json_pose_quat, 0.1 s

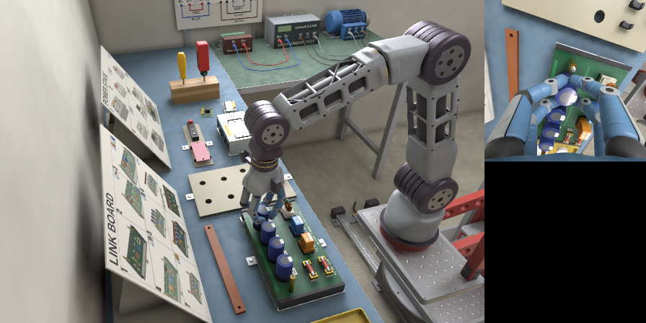R 811 11 68, 0 1 -100, -95 -31 -1, 0, tips 21 -3 141, 18 13 144, -18 13 145, -18 -13 144. Base. Camera 1037 591 715, -23 -75 -62, -96 29 0
{"arm": {"position": [0.811, 0.011, 0.068], "rotation": [0.005, -0.808, 0.589, 0.003], "gripper": 0.000, "thumb": [0.021, -0.003, 0.141], "index": [0.018, 0.013, 0.144], "middle": [-0.018, 0.013, 0.145], "ring": [-0.018, -0.013, 0.144]}, "base": [0.000, 0.000, 0.000]}

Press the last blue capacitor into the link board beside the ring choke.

{"arm": {"position": [0.813, 0.009, 0.051], "rotation": [0.004, -0.808, 0.589, 0.006], "thumb": [0.018, 0.011, 0.131], "index": [0.018, -0.022, 0.122], "middle": [-0.018, -0.023, 0.122], "ring": [-0.018, 0.022, 0.122]}, "base": [0.000, 0.000, -0.001]}
